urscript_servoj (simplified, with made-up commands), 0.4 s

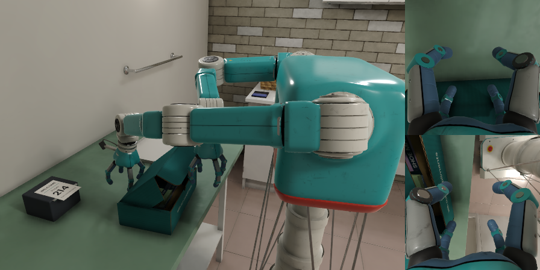R joints 87 19 -84 107 83 -80 -26, 313 20 132, 1 0 -100, -66 75 0, 80, tips 0 -47 123, 47 0 123, 0 47 123, -51 0 123. L joints 85 5 -93 35 -84 61 -2, 599 4 73, 19 -8 -98, 64 -75 19, 83, tips 0 46 123, 46 0 123, 0 -50 123, -47 0 123. Torso joints 468. Base. Camera 184 787 605, 17 -90 -40, -98 -20 2
right: servoj([1.5200, 0.3280, -1.4688, 1.8641, 1.4440, -1.3946, -0.4526])
right: rq_move(93)
right: set_thumb([0.000, -0.047, 0.123])
right: set_index([0.047, 0.000, 0.123])
right: set_middle([0.000, 0.047, 0.123])
right: set_ring([-0.051, 0.000, 0.123])
left: servoj([1.4914, 0.0900, -1.6263, 0.6031, -1.4665, 1.0617, -0.0411])
left: rq_move(87)
left: set_thumb([0.000, 0.046, 0.123])
left: set_index([0.046, 0.000, 0.123])
left: set_middle([0.000, -0.050, 0.123])
left: set_ring([-0.047, 0.000, 0.123])
set_torso([0.468])
set_base([0.000, 0.000, 0.0000])

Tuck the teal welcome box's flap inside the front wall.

right: servoj([1.6339, 0.3449, -1.3725, 1.9767, 1.5216, -1.4849, -0.3386])
right: rq_move(92)
right: set_thumb([0.000, -0.047, 0.122])
right: set_ring([-0.047, 0.000, 0.123])
left: servoj([1.4916, 0.0894, -1.6266, 0.6018, -1.4667, 1.0618, -0.0393])
left: rq_move(88)
left: set_middle([0.000, -0.049, 0.123])
left: set_ring([-0.046, 0.000, 0.123])
set_base([0.000, 0.000, -0.0001])
